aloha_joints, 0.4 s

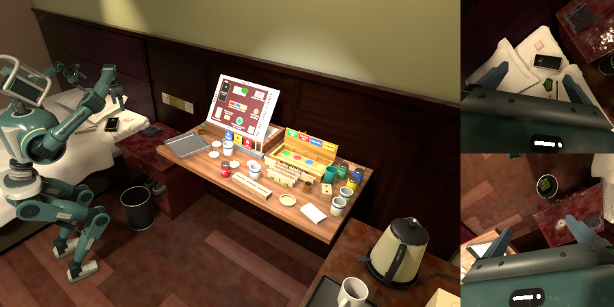R joints 126 14 -103 72 -56 98 -124, 478 -50 495, 0 0 -100, 0 100 0, 110. L joints 3 89 18 82 -95 71 -43, 473 628 419, 62 12 -78, -41 -80 -44, 110. Torso joints 266. Base. Camera 0 -1659 1239, 52 64 -57, 78 -63 0
[0.057, 1.555, 0.307, 1.426, -1.661, 1.246, -0.756, 1.00, 2.198, 0.250, -1.794, 1.260, -0.978, 1.707, -2.158, 1.00, 0.266, 0.000, 0.000, 0.000]

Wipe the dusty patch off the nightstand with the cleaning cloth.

[0.148, 1.345, 0.160, 1.242, -1.953, 1.124, -0.217, 1.00, 2.199, 0.249, -1.794, 1.256, -0.977, 1.711, -2.160, 1.00, 0.264, 0.000, 0.000, 0.000]
